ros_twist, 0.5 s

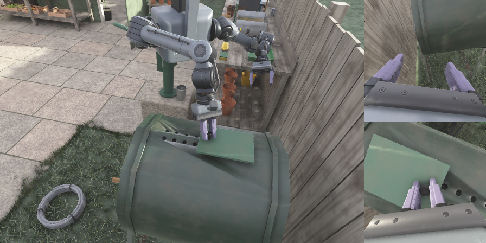R 719 -202 1087, 43 -2 -90, -5 -100 0, 23. L 430 291 1029, 72 -45 -52, -66 -68 -32, 94. Base. Camera 1161 -523 1641, -66 32 -68, 40 92 4

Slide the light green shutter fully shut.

right_twist: {linear: {x: -0.134, y: -0.184, z: 0.000}, angular: {x: 0.00, y: 0.00, z: 0.00}}
right_gripper: {position: 0.013}
left_twist: {linear: {x: 0.000, y: 0.000, z: 0.000}, angular: {x: 0.00, y: 0.00, z: 0.00}}
left_gripper: {position: 0.094}
cmd_vel: {linear: {x: 0.000, y: 0.000}, angular: {z: 0.000}}
